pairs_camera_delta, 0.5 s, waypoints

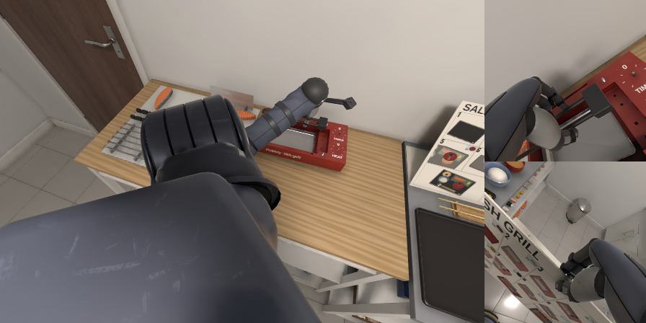R 462 437 79, -19 48 86, 89 45 -5, 0, tips 15 39 125, 21 54 125, 5 50 126, -13 47 121, -27 50 109. L 233 -152 785, -1 56 83, -31 79 -53, 18, tips 15 -24 125, 15 -69 125, 6 -45 63, -10 -42 56, -22 -42 51. Base. Head 73 56. Camera 694, 0 -56 -83

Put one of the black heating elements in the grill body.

R: position x=+0 y=-1 z=-1 thumb thumb_x=+0 thumb_y=+14 thumb_z=-5 index index_x=-1 index_y=-8 index_z=-3 middle middle_x=-1 middle_y=-5 middle_z=-3 ring ring_x=+0 ring_y=-1 ring_z=-1 little little_x=+0 little_y=+0 little_z=+0 | L: position x=+31 y=+14 z=+35 rotation rx=-0.2 ry=+0.2 rz=-0.6 grip=-15 thumb thumb_x=+1 thumb_y=-11 thumb_z=-2 index index_x=+1 index_y=+10 index_z=-2 middle middle_x=+0 middle_y=+0 middle_z=+0 ring ring_x=+0 ring_y=+0 ring_z=+0 little little_x=+1 little_y=+1 little_z=+1 | base forward=+0 left=+0 turn_left=+0.0 | head pan=-0.1 tilt=+0.0
